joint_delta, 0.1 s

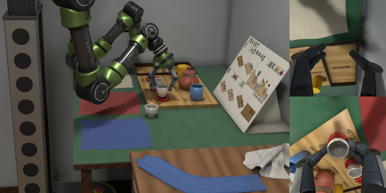R joints -42 6 118 -36 -102 -131, 430 9 73, 0 0 -100, -93 38 0, 45, tips 0 -31 145, 12 31 147, -12 30 147. L joints 26 -7 139 -32 -103 -142, 341 411 103, 0 0 -100, 18 98 0, 59, tips 0 39 145, 12 -38 147, -12 -38 146. Torso joints 521. Base. Camera 159 -1870 763, 10 93 -36, 100 -10 2

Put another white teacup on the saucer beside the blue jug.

R499495494501508507485t500508499i500493499m500493499 L500500500500500500501t500500500i500500500m500500500 B500500500
